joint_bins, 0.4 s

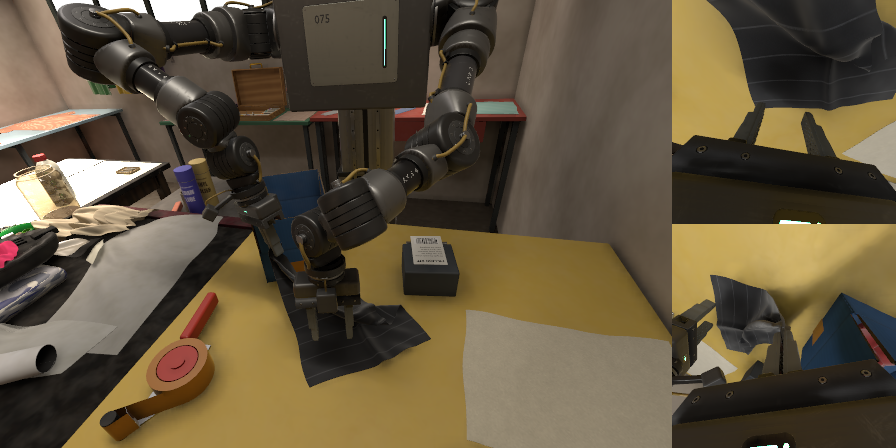R joints 95 25 -124 113 -44 -10 27, 464 -129 962, 6 24 -97, -56 -79 -24, 2. L joints 56 -6 -51 45 -78 -59 -49, 594 17 882, 17 3 -99, -22 98 0, 52. Torso joints 864. Base. Camera 957 141 1366, -81 -22 -54, -20 98 -8

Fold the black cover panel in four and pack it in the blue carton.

128 128 128 128 128 128 128 0 108 122 175 133 147 82 90 120 128 128 128 128
